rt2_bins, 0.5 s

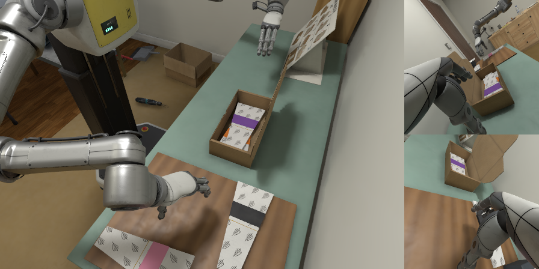R 595 -402 919, 1 0 -100, 48 88 0, 104, tips 8 -12 132, 25 114 134, 6 115 135, -11 115 130. L 595 261 1003, 8 -41 -91, -16 89 -42, 104, tips 9 11 133, 25 -111 135, 6 -113 134, -11 -114 131. Base. Camera 771 -633 1525, -29 58 -76, 90 44 0

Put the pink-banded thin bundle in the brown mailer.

0 106 45 127 128 128 202 0 128 128 128 128 128 128 128 128 128 128 128 128 128 128 128 128 128 128 0 128 128 128 128 128 128 128 128 128 128 128 128 128 128 128
